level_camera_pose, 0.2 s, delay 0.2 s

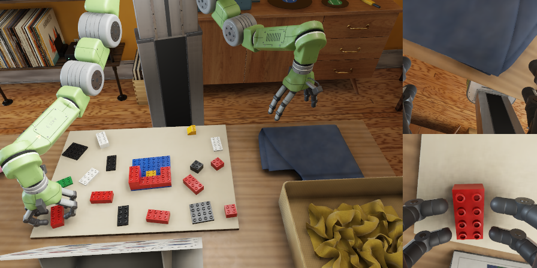R -438 799 474, 0 100 0, 95 0 32, 41, tips 18 -29 130, 18 28 130, -18 28 131, -18 -28 130. L 289 681 803, 0 100 0, -90 0 -43, 126, tips 18 74 147, 18 -74 147, -18 -74 147, -18 74 147. Base. Camera 824, -2 71 71, 100 2 0
R390700369500600500595500532041t500500500i500500500m500500500r500500500 L572670451500600500410500457126t500500500i500500500m500500500r500500500 B500500500

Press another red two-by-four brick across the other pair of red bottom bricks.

R390700369500600500595500532030t500506500i500495500m500495500r500505500
